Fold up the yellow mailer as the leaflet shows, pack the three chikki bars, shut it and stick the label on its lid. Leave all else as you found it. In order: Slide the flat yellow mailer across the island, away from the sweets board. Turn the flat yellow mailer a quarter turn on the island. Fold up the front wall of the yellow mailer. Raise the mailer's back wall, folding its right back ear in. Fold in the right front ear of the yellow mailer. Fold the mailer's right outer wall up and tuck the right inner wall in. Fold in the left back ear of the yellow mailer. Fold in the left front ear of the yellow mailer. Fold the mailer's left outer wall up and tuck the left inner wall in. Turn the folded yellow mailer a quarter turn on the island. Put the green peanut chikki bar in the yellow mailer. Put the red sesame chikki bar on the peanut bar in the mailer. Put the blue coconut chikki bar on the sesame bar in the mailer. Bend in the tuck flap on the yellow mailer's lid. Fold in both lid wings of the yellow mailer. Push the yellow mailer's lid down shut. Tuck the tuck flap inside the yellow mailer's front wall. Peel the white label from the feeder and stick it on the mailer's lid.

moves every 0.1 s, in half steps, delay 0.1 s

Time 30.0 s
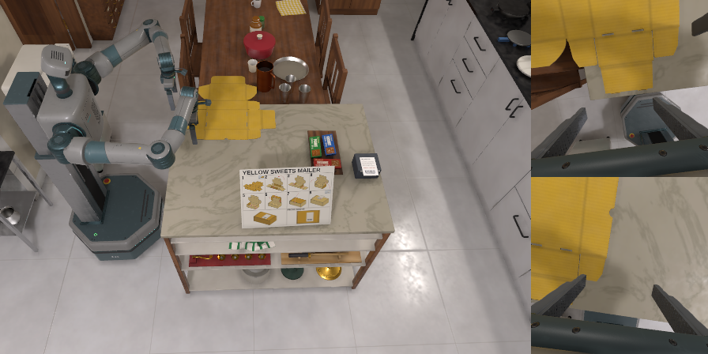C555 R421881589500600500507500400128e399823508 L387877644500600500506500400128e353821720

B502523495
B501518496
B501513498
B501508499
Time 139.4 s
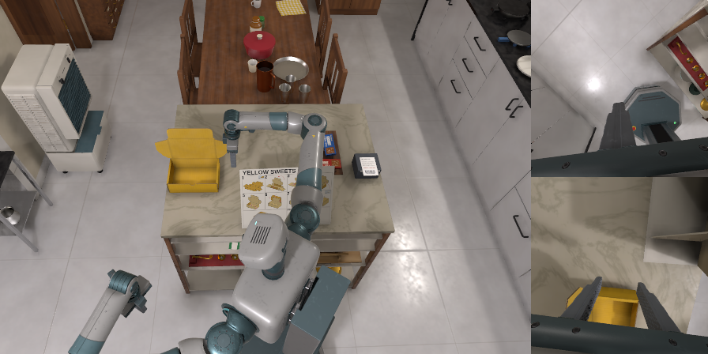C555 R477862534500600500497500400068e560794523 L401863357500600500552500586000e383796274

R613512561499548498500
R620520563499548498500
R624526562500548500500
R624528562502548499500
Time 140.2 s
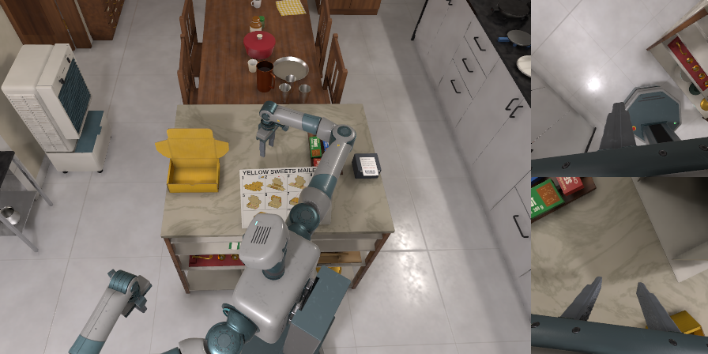C555 R516870554500600500445500417068e590801514 L401863357500600500552500586000e383796274

R624528560502548499500
R624530560501548497500
R624528560502548499500
R624530560502546499500e533510477
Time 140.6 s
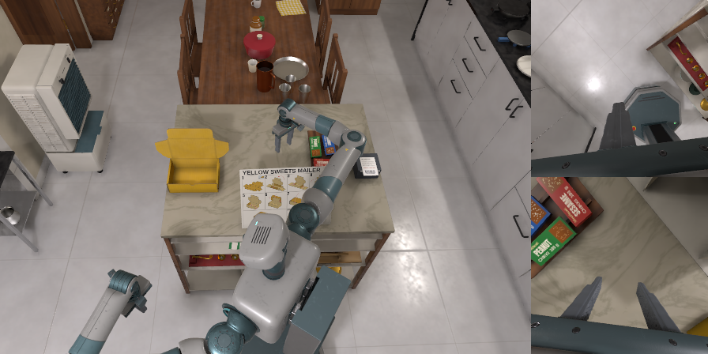C555 R537875565500600499424499435068e600802509 L401863357500600500552500586000e383796274

R624528560502546499500e527512479
R625528559502546499500
R624528560502548499500
R625530559501548497500
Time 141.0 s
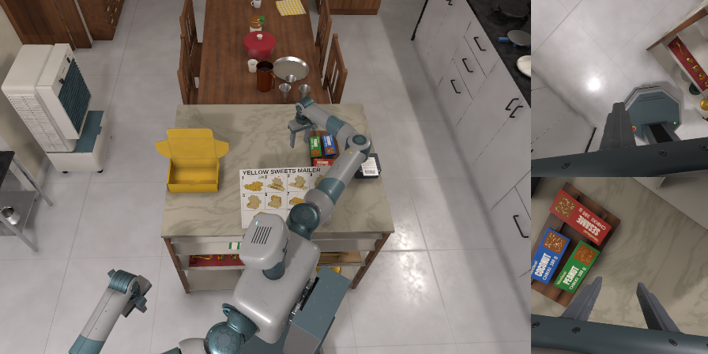C555 R557880575499600499409499458068e605804505 L401863358500600500552500586000e383796274

R624530560501548497500
R618528555502544499500
R586518540502532499500
hold
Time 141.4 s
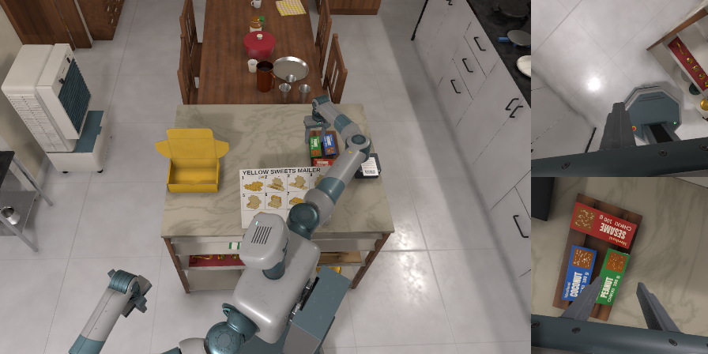C555 R577886585499600499401499483068e605804505 L401863358500600500552500586000e383796274

hold
hold
hold
hold
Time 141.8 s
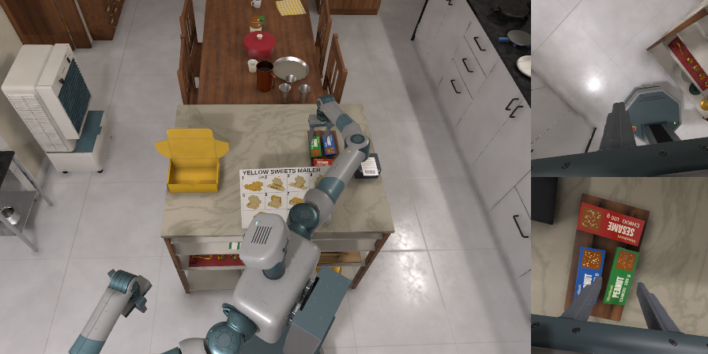C555 R581887586500600500401500488068e604804506 L401863357500600500552500586000e383796274

R496520499501508491500
R492542500503516482500
R490560501502518479500
R492562500502516480500
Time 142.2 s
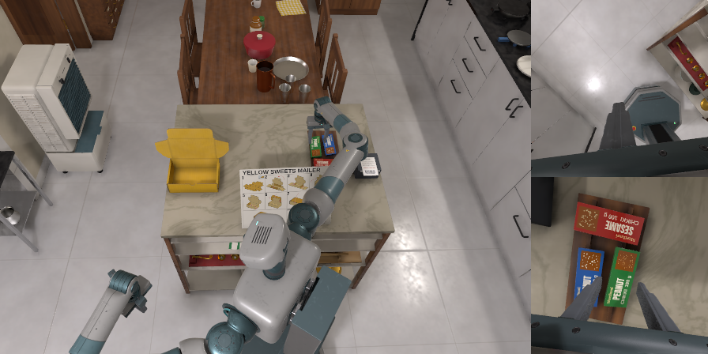C555 R580891587505600500400505493068e603803507 L401863357499600500552500586000e383796274

R498558501502512487500
R504548499
R504530499501502497500
hold
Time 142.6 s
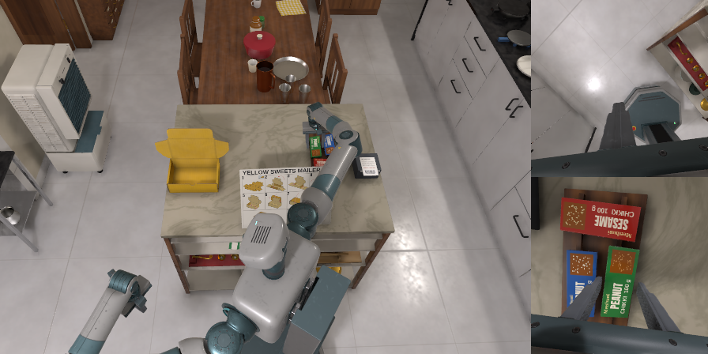C555 R580901587513599500401513500068e597804511 L401863358500600500552500586000e383796274

hold
hold
R499496496500500500476
hold
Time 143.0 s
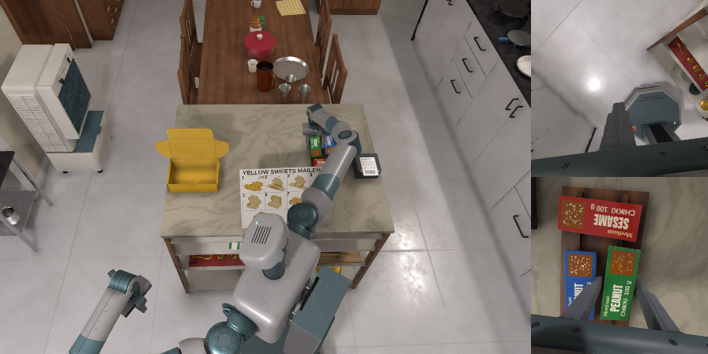C555 R580902587513599500401513499068e596804511 L401863357500600500552500586000e383796274

hold
R501496497
R501488497
R494452495
R483412493500498500500
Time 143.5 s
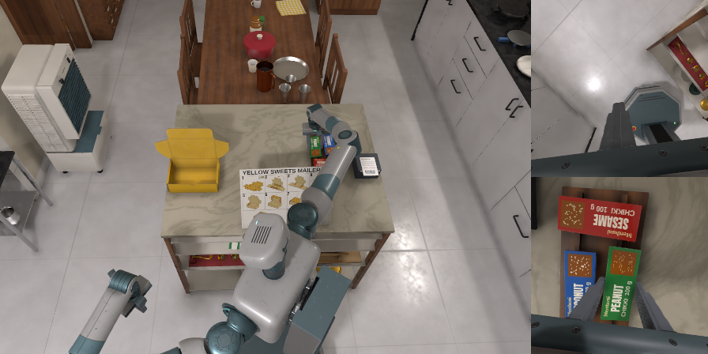C555 R580902587513599500401513499056e596804511 L401863358500600500552500586000e383796274

R460394481500492500500
R437398465498486501500
R412422448498478501500e515500489
R396446436498474501500e506502494
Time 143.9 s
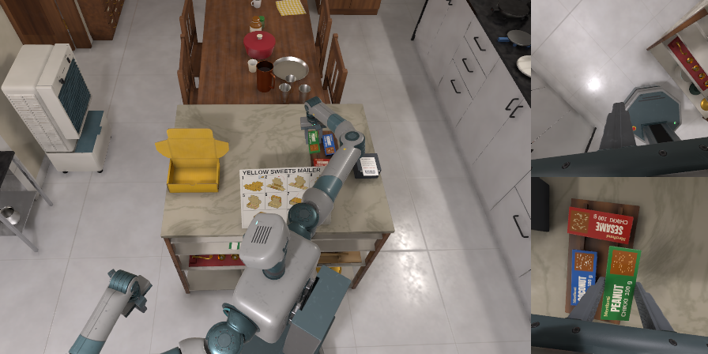C555 R574887585513599501401513496056e600803509 L401863357499600500552500586000e383796274

R386466431497470503500e496502501
R381474428497468503500e488498508
R380480425497468503500e481498512
R379482423497468503500
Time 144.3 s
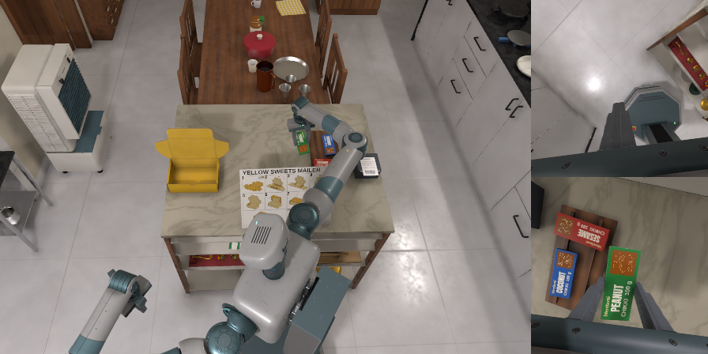C555 R558881576512599502402512482056e602803508 L401863357500600500552500586000e383796274

R380480425497468503500
R380480425495468504500
R380482425497468503500
R380482425497468503500
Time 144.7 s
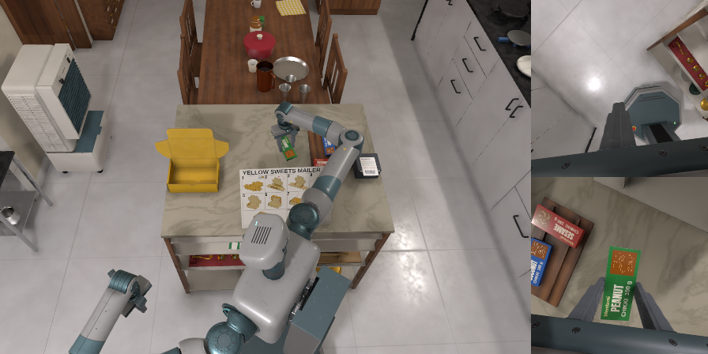C555 R536877563510599503408511462056e597802511 L401863357500600500552500586000e383796274

R382482426496468501500
R382480426496468501500
R382480424497468503500e424484532 Le501500502
R380480425497468503500e419480528
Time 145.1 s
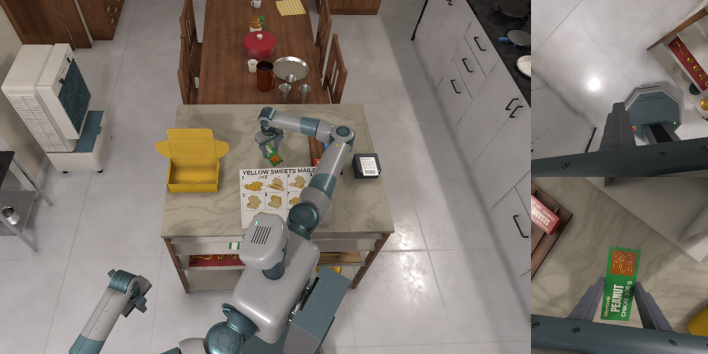C555 R516875551509600503417509445056e588801515 L401863357499600500552500586000e383796274

R380480425497468503500
R380482426497466503500
R378486433497466503500
R376490438497462503500
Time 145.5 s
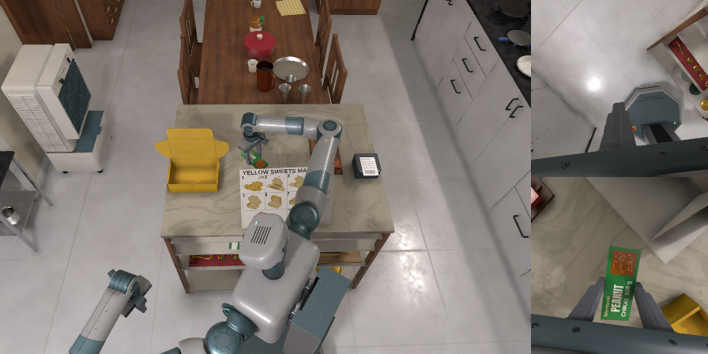C555 R496872540507600503428507431056e574798520 L401863357500600500552500586000e383796274

R371498450497460503500
R368504460497458503500e373486515
R367514470497456505500
R366520481497454505500
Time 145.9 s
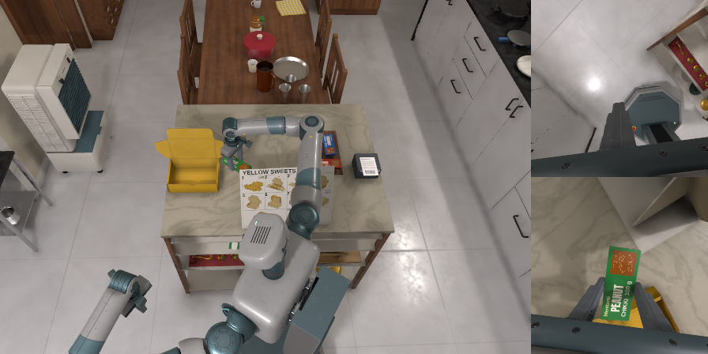C555 R474872531506600502445505416056e555797524 L401863357499600500552500586000e383796274

R369524489497452505500
R370526493497452505500
R370526495499452504500
R371526496499452504500
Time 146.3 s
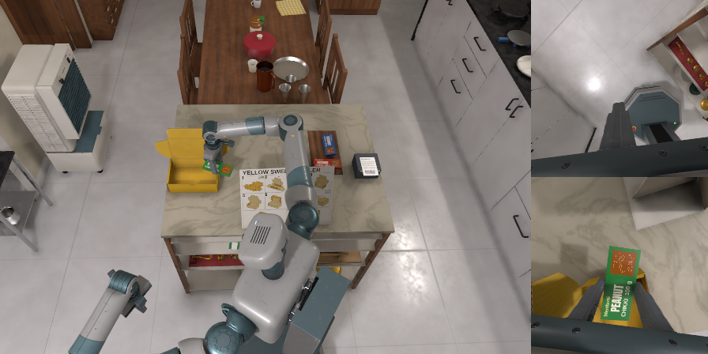C555 R455875529504600501466502406056e535797524 L401863357499600500552500586000e383796274

R369526497499452504500
R377526497497454505500
R413518496499468504500
R453508498
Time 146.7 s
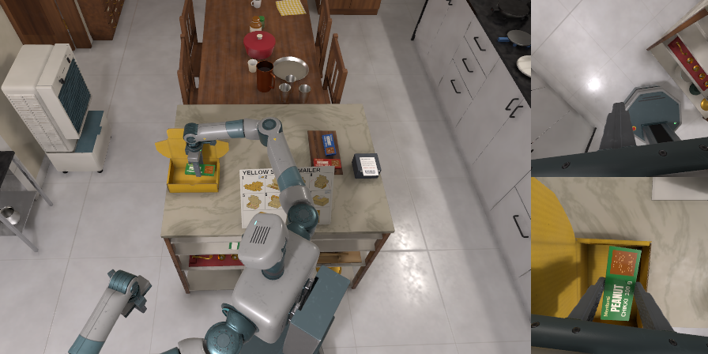C555 R431881529501600500497500400056e514800520 L401863357499600500552500586000e383796274

hold
R501496502501498502500
hold
hold
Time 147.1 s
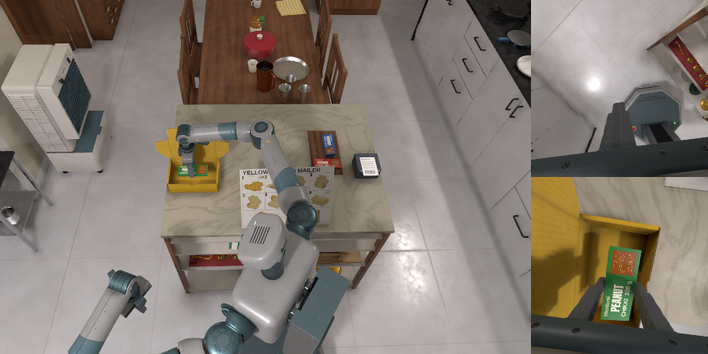C555 R424882529500600500504500400056e509801519 L401863357500600500552500586000e383796274

hold
hold
R497542499e481518493
R494582500500502500500e476540489
